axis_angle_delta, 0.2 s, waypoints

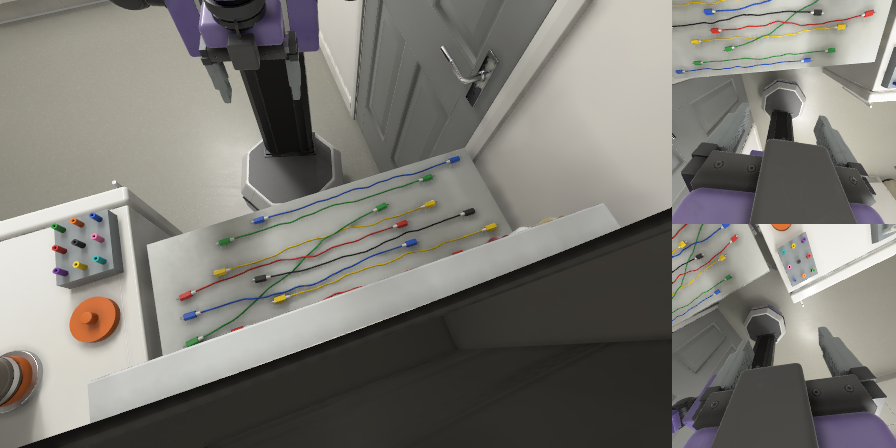R 474 -326 470, 1 0 -100, 0 -100 0, 94. L 475 72 378, 1 0 -100, 0 -100 0, 94. Base. Camera 857 161 776, -36 3 -93, 6 100 0

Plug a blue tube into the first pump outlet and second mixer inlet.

right position: 1.0 0.3 -0.3; rotation: -0.26 0.97 0.02 0.6
left position: 0.8 0.3 -0.4; rotation: -0.25 0.97 0.02 0.5
base: 4.6 0.2 5.4
